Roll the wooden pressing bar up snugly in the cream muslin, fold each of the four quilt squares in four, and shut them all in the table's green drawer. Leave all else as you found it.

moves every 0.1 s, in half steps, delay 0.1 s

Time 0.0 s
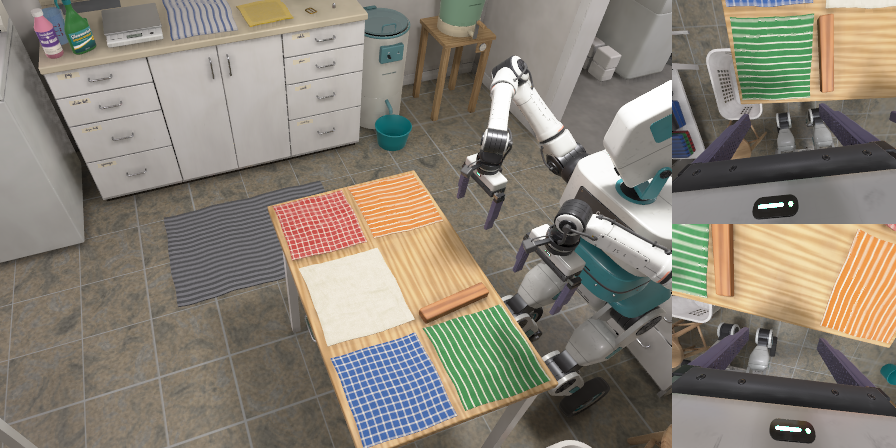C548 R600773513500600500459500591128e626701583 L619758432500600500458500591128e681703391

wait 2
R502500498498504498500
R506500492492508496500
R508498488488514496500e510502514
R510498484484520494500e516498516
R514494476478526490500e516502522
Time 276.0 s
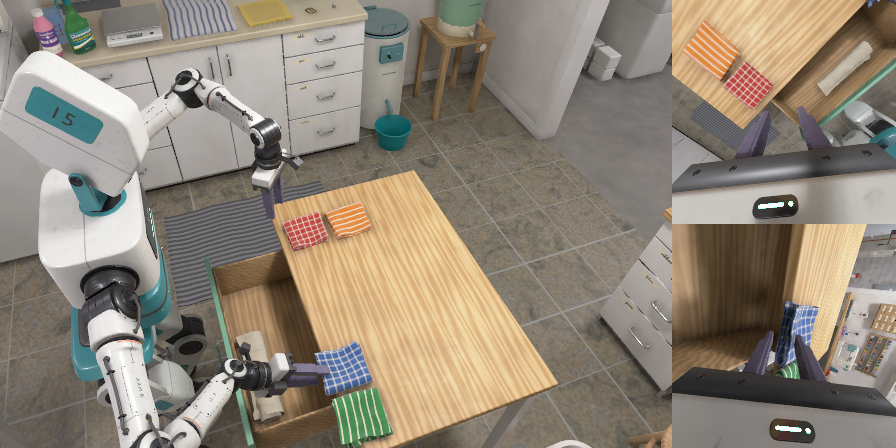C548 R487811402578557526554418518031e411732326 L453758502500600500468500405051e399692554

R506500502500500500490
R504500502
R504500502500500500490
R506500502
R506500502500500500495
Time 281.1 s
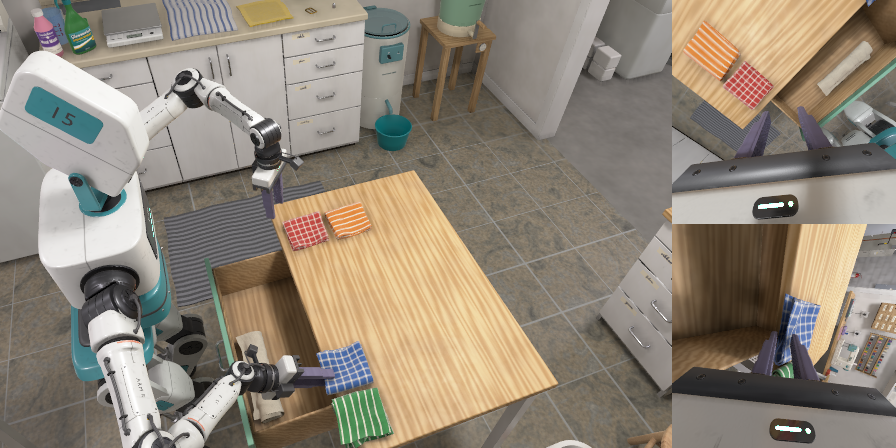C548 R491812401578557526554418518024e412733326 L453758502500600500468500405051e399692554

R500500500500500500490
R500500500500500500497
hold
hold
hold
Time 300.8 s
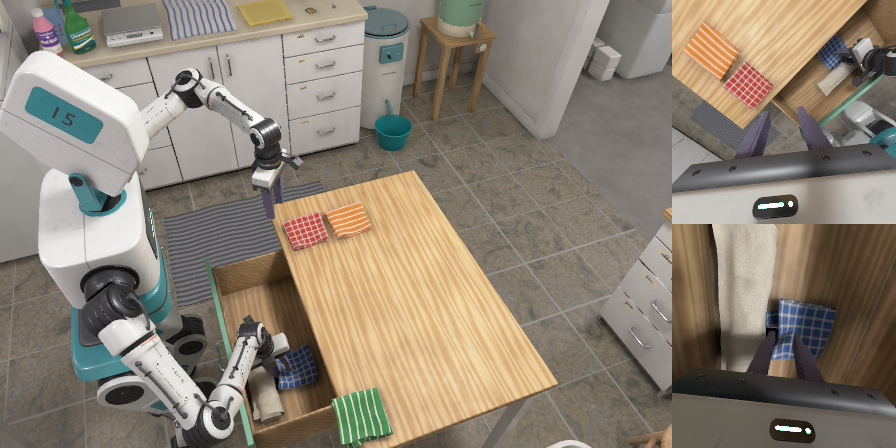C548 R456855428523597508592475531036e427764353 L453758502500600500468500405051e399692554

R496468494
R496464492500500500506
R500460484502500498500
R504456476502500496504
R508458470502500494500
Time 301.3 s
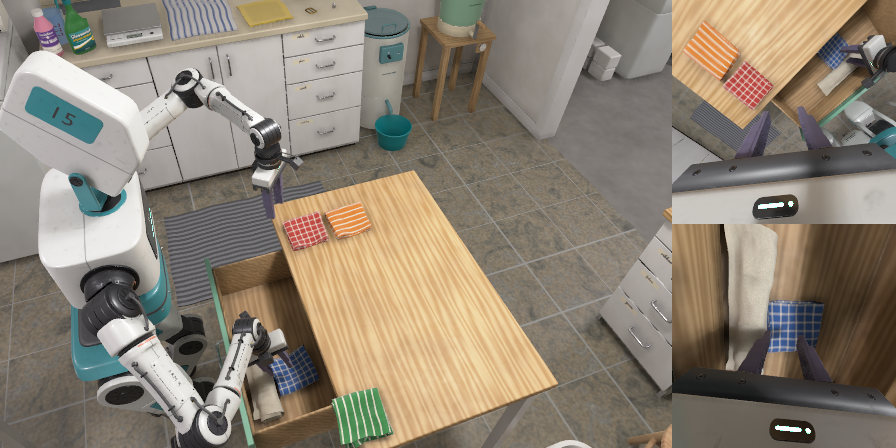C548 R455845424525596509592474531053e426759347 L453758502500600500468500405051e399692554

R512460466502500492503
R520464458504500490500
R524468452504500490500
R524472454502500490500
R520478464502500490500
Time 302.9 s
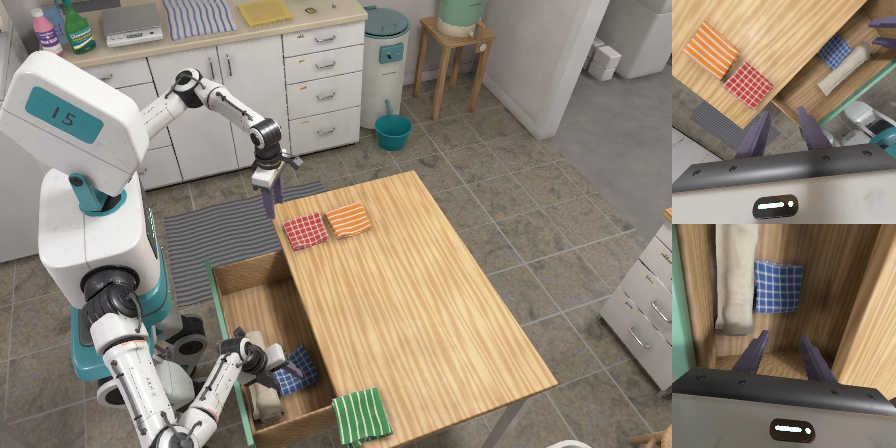C548 R465826405544589515584454528059e415736329 L453758502500600500468500405051e399692554

R530438456506500478500
R532448452508500478500
R536456446508500476500
R538464442508500476500
R540470440508500478500
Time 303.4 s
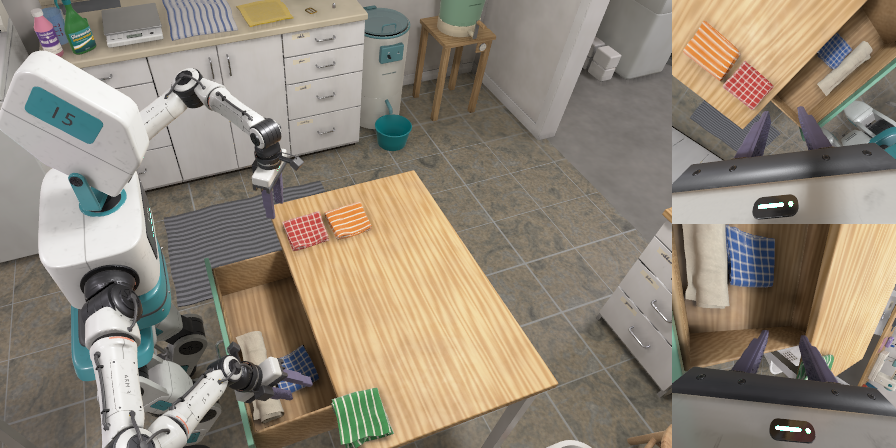C548 R474812391562576521572435524059e404717322 L453758502500600500468500405051e399692554

R542472436506500478500
R542480438506500480500
R540488444506500482500
R540498450506500486500
R542502452504500488500
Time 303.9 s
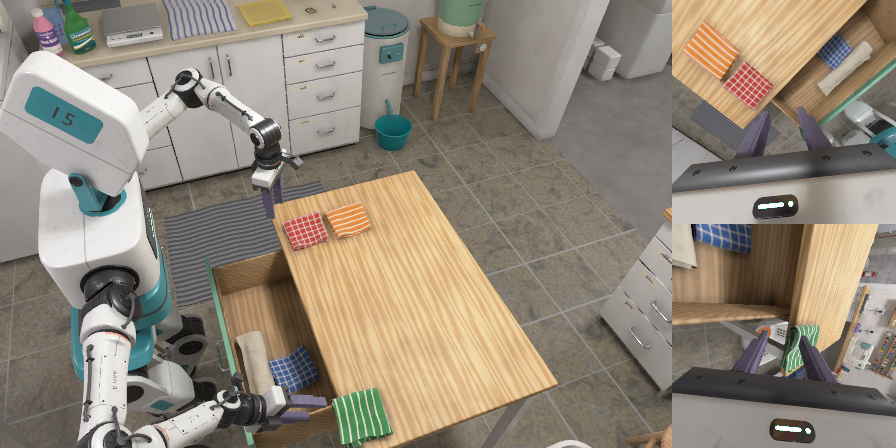C548 R485807376574563525560422520059e399711321 L453758502500600500468500405051e399692554

R538504460502500488500
R530504470502500490500
R516502484
R506500494
hold
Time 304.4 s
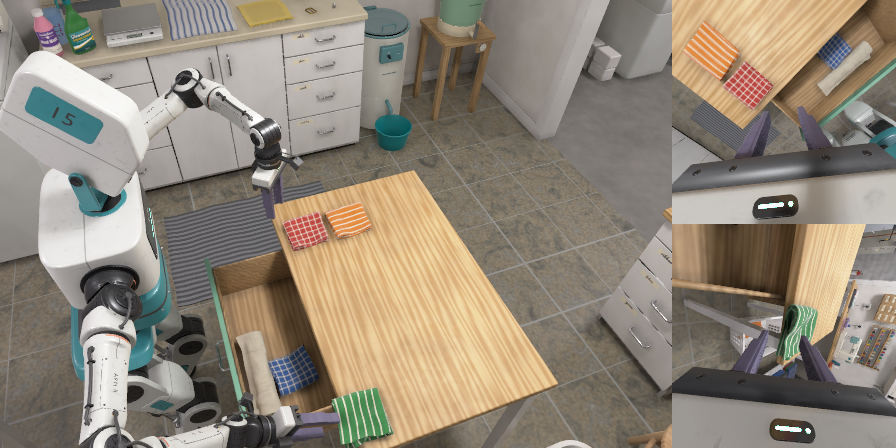C548 R491808369577558527554418519059e399714321 L453758502500600500468500405051e399692554

hold
R508504504
R518506506
R522508508
R524510510
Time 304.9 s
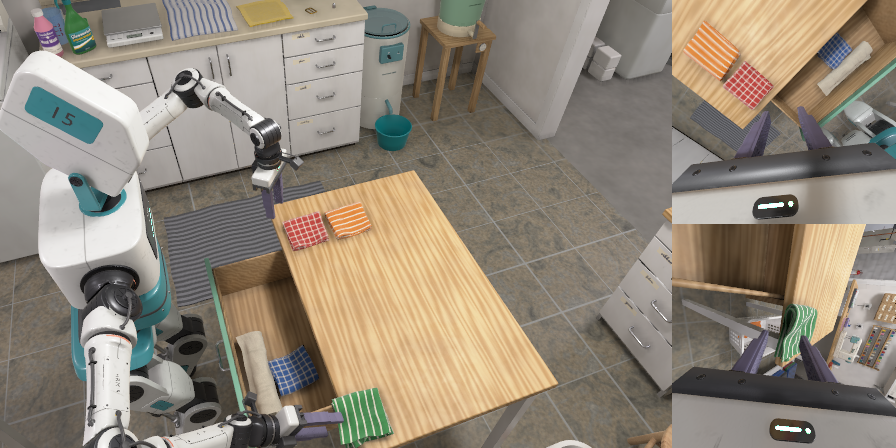C548 R495809370577558526554418519059e401716321 L453758502500600500468500405051e399692554

R524510510
R522510508500502500497
R520508506
R518506506
hold
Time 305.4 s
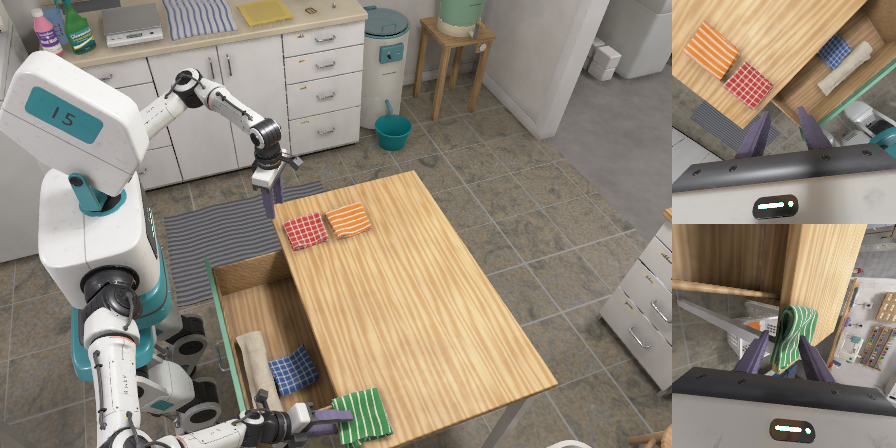C548 R500812372578558526555418518056e405720323 L453758502500600500468500405051e399692554

R502502502
hold
R500500500500500500489
hold
hold
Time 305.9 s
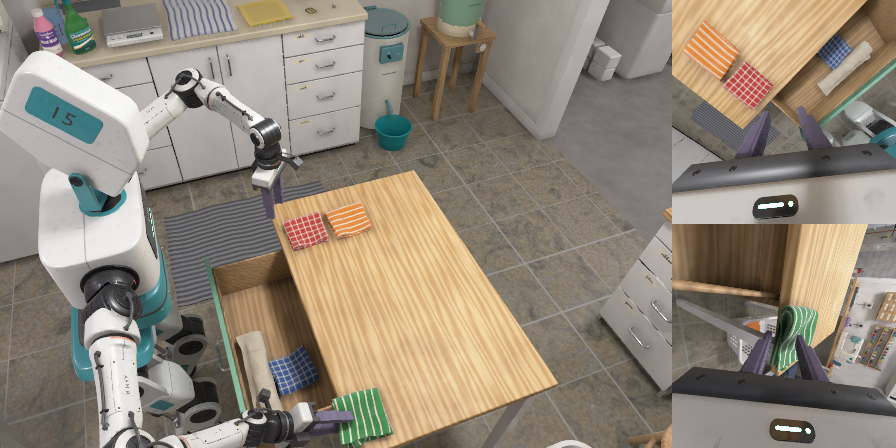C548 R501812372578558526555418518045e405721323 L453758502500600500468500405051e399692554

hold
R500500500500500500489
hold
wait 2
R500500500500500500490
hold
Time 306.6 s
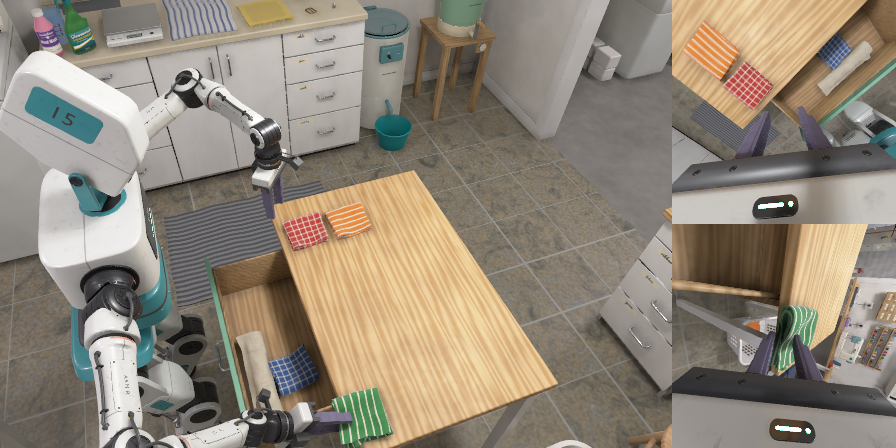C548 R501812372578558526555418518024e405721323 L453758502500600500468500405051e399692554

R500500500500500500497
hold
R500500500500500500490
hold
hold
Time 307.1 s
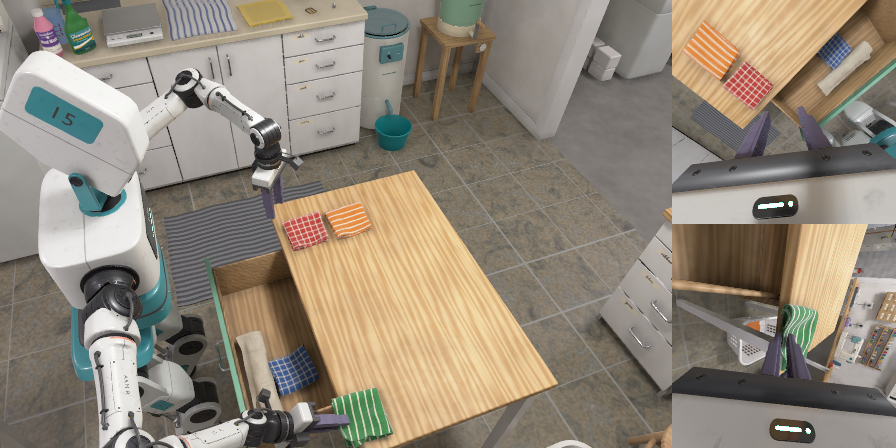C548 R501812372578558526555418518011e405721323 L453758502500600500468500405051e399692554

hold
R500500500500500500495
R500500500500500500495
hold
hold
hold
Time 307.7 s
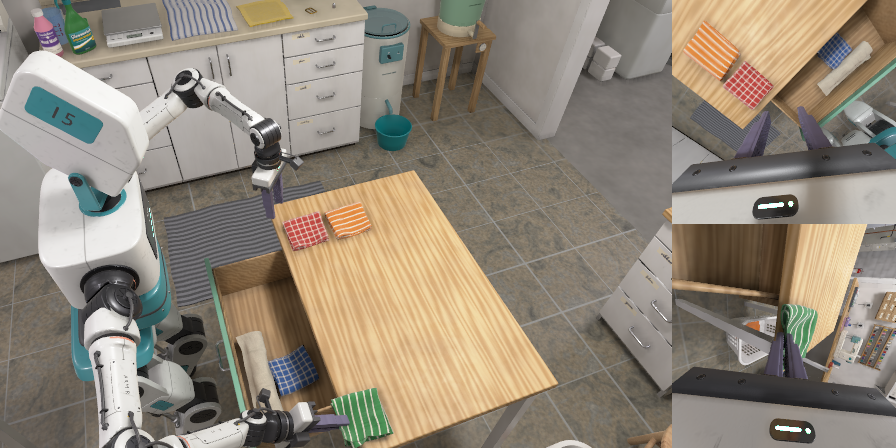C548 R501812372578557526554418518005e405721323 L453758502500600500468500405051e399692554

R500502500
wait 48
R492488498498500506500
R482474496496500514500
R474464496494500516500
R470458498494500518500
R466454506494500520500
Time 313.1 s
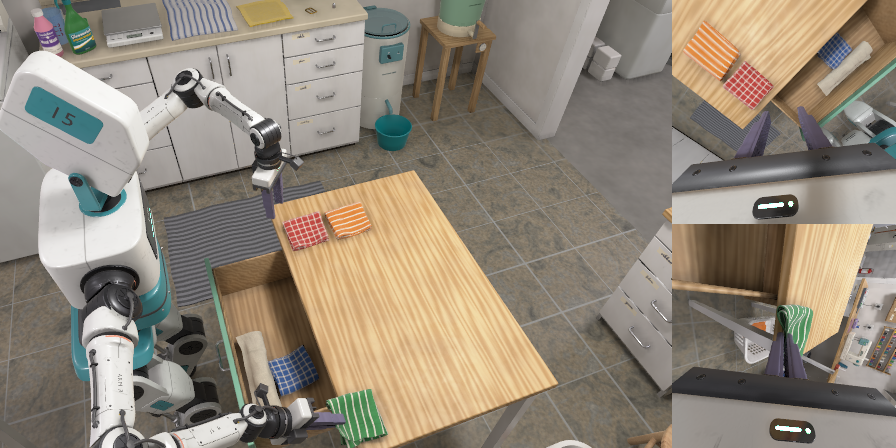C548 R497806371572565524562424520004e401712322 L453758502500600500468500405051e399692554

R460452516494498522500
R454456524494498522500
R450460532494500520500
R448474538494500518500
R448488540496500516500
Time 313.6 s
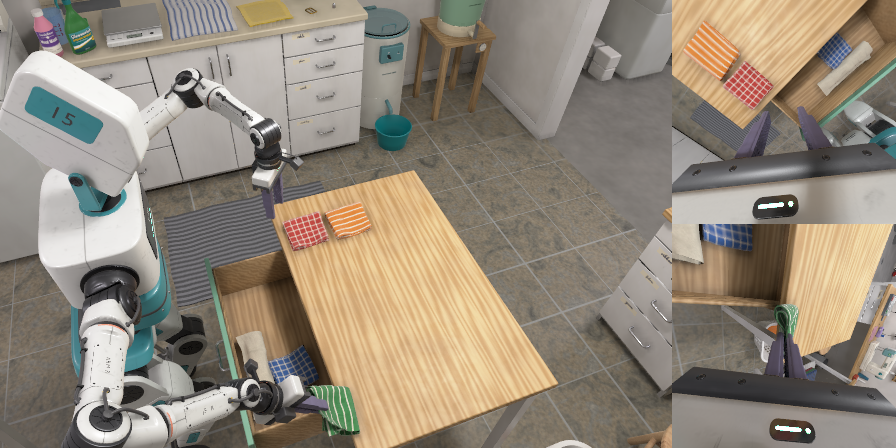C548 R485794377558579519575439525004e401693326 L453758502500600500468500405051e399692554

R448498544496500514500
R446500550496500512500
R448502552498500510500
R454504550498500508500
R468508542
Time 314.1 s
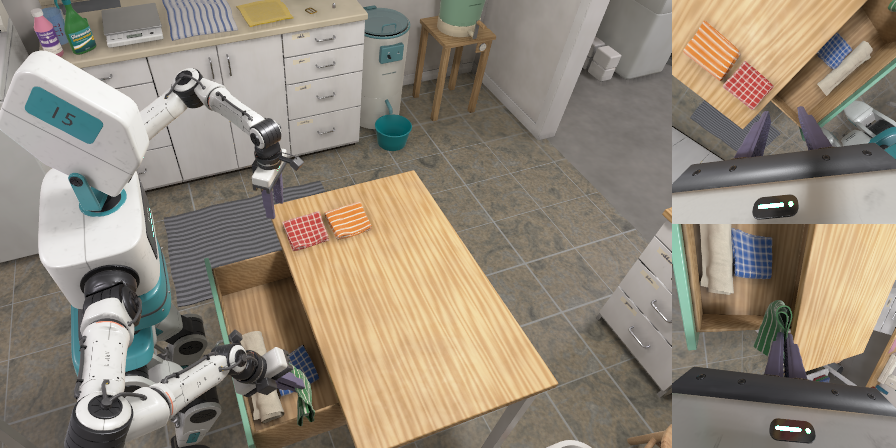C548 R470793390549586516581448527004e403696326 L453758502500600500468500405051e399692554

R480514536
R490534530502500498500
R496554526502500494500
R502570522504500492500
R504576520504498490500
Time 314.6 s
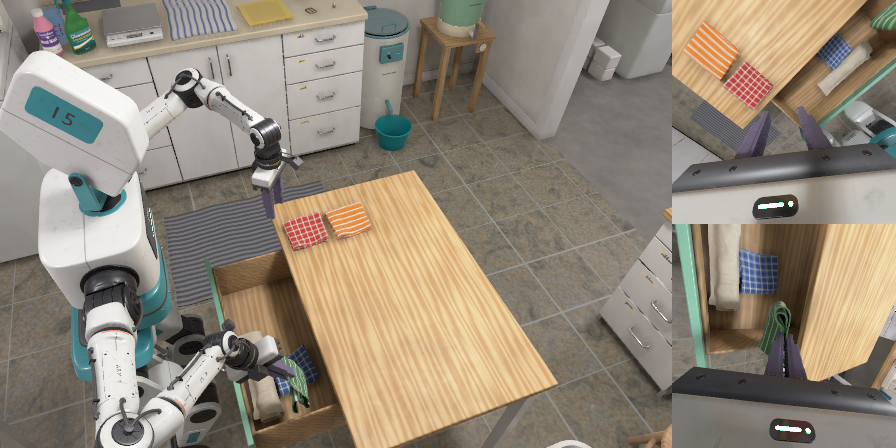C548 R466803399550585517580447527004e408717324 L453758502500600500468500405051e399692554

R506572514504500488500
R512564512504500486500
R526556510506500482500
R538550510508500478500
R548542512508500474500
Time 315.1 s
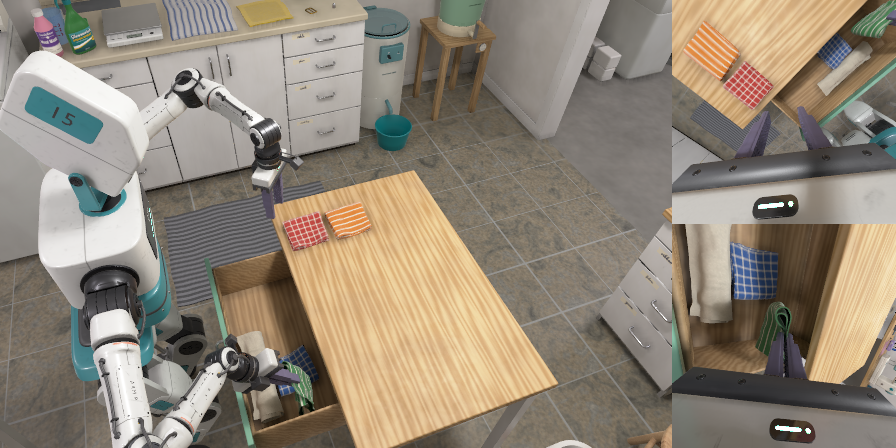C548 R471821402561576521572435524004e406738325 L453758502500600500468500405051e399692554

R550536512508500474500
R548526512508500476500
R546516512506500480500
R544512510506500482500
R544510510506500482500
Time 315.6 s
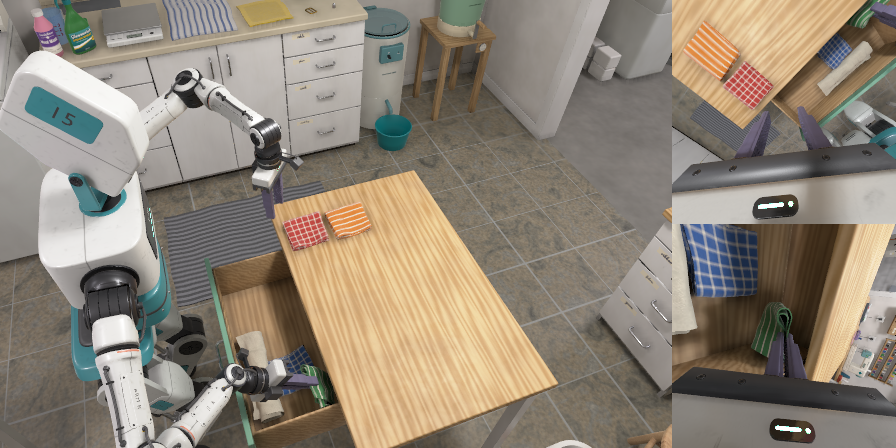C548 R484828406576560525557420519004e402755330 L453758502500600500468500405051e399692554

R542508510506500484500
R538506510504500486500
R534504508504500488500
R526504506504500490500
R514502504
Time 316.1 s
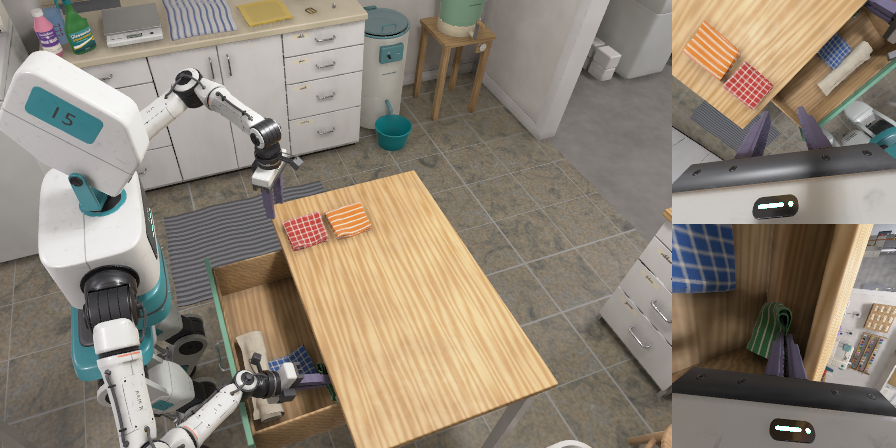C548 R494830408583548528546412515004e399764335 L453758502500600500468500405051e399692554

hold
hold
R500500500
hold
hold
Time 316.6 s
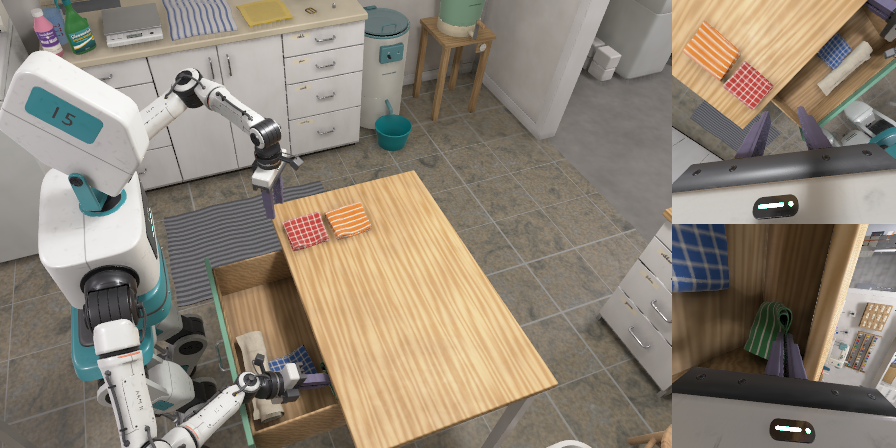C548 R495831409584547528545412515004e399765336 L453758502500600500468500405051e399692554

R500508500498500504500
R498518498496500508500
R496522498496500512500
R492522498496500516500
R482516494494500518500
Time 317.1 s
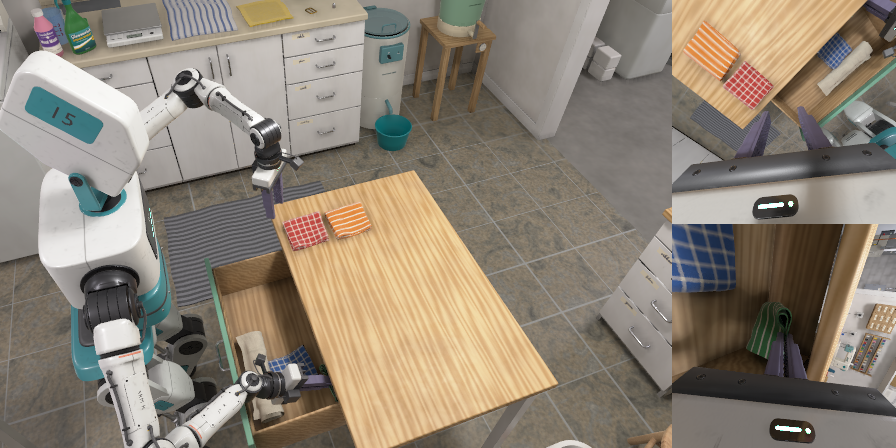C548 R495834408580553527551415517004e402763336 L453758502500600500468500405051e399692554

R472512490494500518500
R466512488494500520500
R462512488492500520500
R460514488492498522500
R462516488492500522500
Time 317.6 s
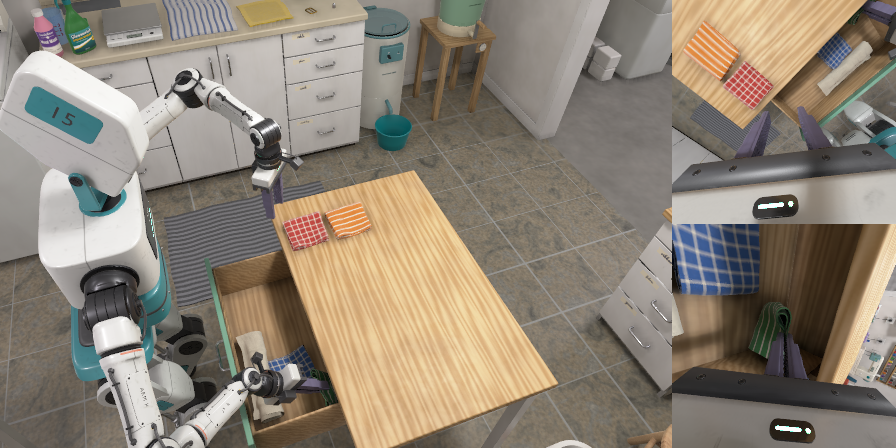C548 R486838406569568523565427522004e406756332 L453758502500600500468500405051e399692554

R466520488492500524500
R466522488492500524500
R468522490492500524500
R468526490492500524500
R472528490492500522500
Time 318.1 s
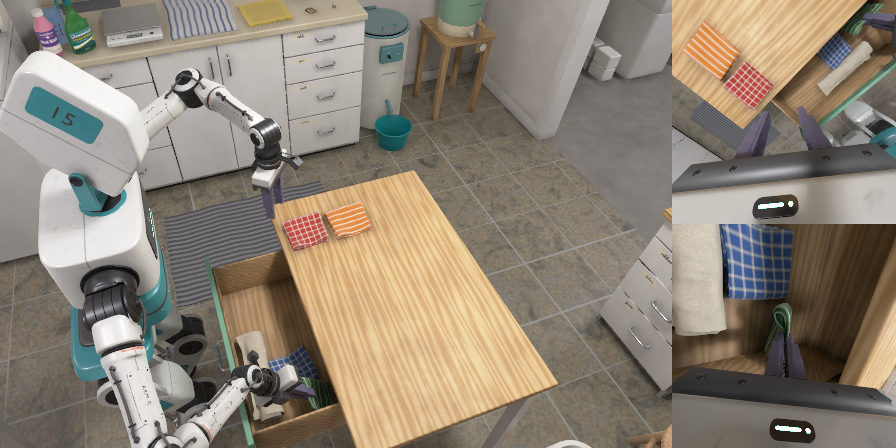C548 R477844403552583517579445526004e410753332 L453758502500600500468500405051e399692554

R472532490494500522500
R476532492494500522500
R478532492494500520500
R482530496494500516500
R484530494494500514500
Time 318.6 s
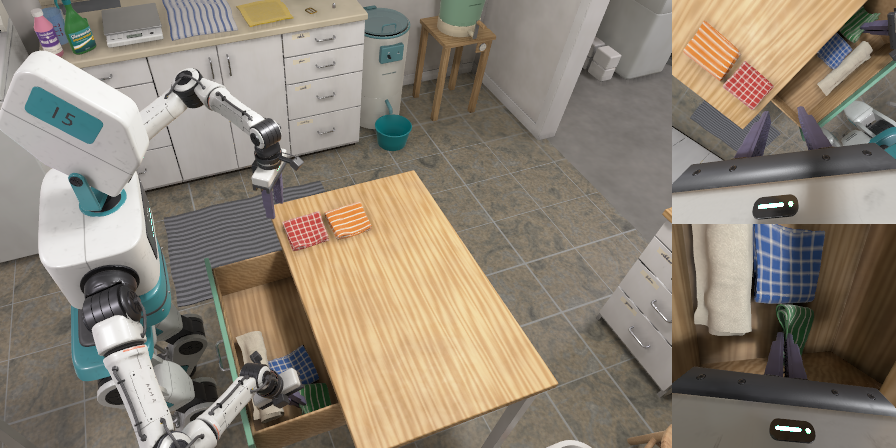C548 R470852400535593512588463529004e413755335 L453758502500600500468500405051e399692554

R488528496496500514500
R492524496496500512500
R494516498
hold
hold
